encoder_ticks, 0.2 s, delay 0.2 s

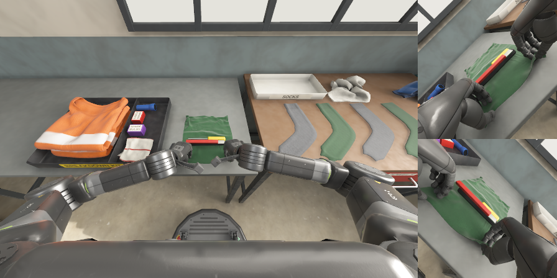R joints 48 40 -74 129 20 -84 69, 374 -85 15, 0 1 -100, 98 21 0, 0, tips 16 42 122, 21 56 125, 4 55 124, -12 52 122, -27 54 109. L joints 37 40 -67 132 12 -85 64, 366 94 16, 6 -1 -100, -98 20 -6, 17, tips 15 -30 124, 21 -62 125, 4 -63 125, -13 -63 122, -28 -65 110. Torso joints 282. Base. Head 0 52. Camera 89 0 562, 58 0 -82, 0 -100 0
2589,2501,1201,3511,2271,1089,2827,0,16,42,122,21,56,125,4,55,124,-12,52,122,-27,54,109,2471,2506,1288,3550,2180,1080,2771,17,15,-30,124,21,-62,125,4,-63,125,-13,-63,122,-28,-65,110,282,0,0,2048,2049,2640

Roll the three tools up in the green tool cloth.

2589,2500,1200,3510,2271,1089,2827,0,17,56,116,20,45,121,5,52,123,-12,52,122,-27,54,109,2469,2503,1286,3541,2173,1089,2770,16,15,-28,125,21,-64,126,4,-63,126,-13,-62,122,-28,-65,109,282,0,0,2048,2049,2640
